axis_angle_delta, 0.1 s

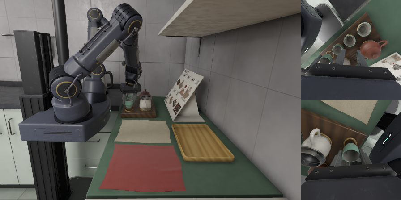R 277 130 85, -13 24 -96, -89 -45 1, 52. L 291 276 158, 0 -1 -100, 68 74 -1, 36. Base. Camera 375 -870 386, 3 96 -27, 100 -2 4

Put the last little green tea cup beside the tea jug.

right position: 0.1 0.1 -1.6; gripper: 4.3
left position: 0.0 0.0 0.0
base: 0.0 0.0 0.0
